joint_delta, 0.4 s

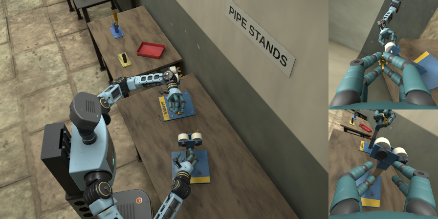R joints 42 57 -47 117 -69 38 -163, 477 -43 1048, 27 92 -29, 87 -10 48, 41, tips 19 -28 131, 19 29 131, -19 28 131, -19 -28 131. L joints 36 61 -25 97 -38 72 141, 477 182 1117, 5 -99 -15, -51 10 -85, 0, tips 19 6 130, 19 -8 131, -19 -7 130, -19 7 130. Torso joints 688. Base. Camera 375 -831 2375, 2 64 -77, 99 -13 -8

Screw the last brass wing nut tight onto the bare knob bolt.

R519471470509418471510499t500499500i500500500m500500500r500500500 L521364391410514517572500t500473483i500541466m500538467r500462467 B500500500
